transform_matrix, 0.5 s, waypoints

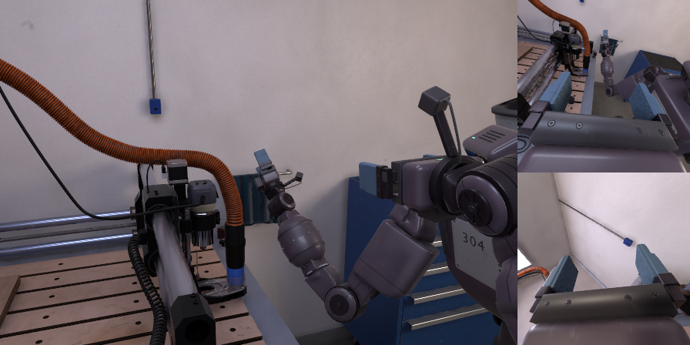R 427 -710 382, 14 -73 67, -29 -68 -67, 94. L 500 99 543, -4 -99 -10, -100 4 4, 94. Camera 867 564 685, -31 -92 -24, -95 32 -1
right matrix: -0.948 -0.289 0.136 0.427 0.104 -0.679 -0.727 -0.710 0.302 -0.675 0.673 0.382; gripper: 0.094
left matrix: 0.033 -0.999 -0.042 0.500 -0.105 0.038 -0.994 0.099 0.994 0.037 -0.104 0.543; gripper: 0.094

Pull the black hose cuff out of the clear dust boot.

right matrix: -0.678 -0.336 0.654 0.448 -0.058 -0.862 -0.503 -0.668 0.733 -0.379 0.565 0.299
left matrix: 0.033 -0.999 -0.042 0.500 -0.105 0.038 -0.994 0.098 0.994 0.038 -0.104 0.543
